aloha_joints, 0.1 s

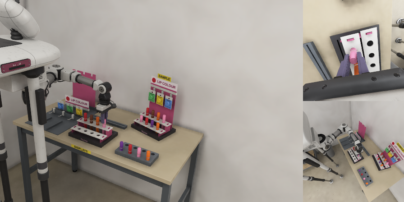R joints -32 92 94 123 91 86 -1, 594 -198 124, 0 0 -100, -100 0 0, 20. Torso joints 670. Base. Camera -721 -1113 948, 84 38 -39, 44 -89 8
[-0.559, 1.607, 1.643, 2.145, 1.580, 1.494, -0.013, 0.18, 0.670, 0.000, 0.000, 0.000]

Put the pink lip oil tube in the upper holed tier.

[-0.559, 1.605, 1.644, 2.141, 1.578, 1.493, -0.009, 0.29, 0.669, 0.000, 0.000, 0.000]
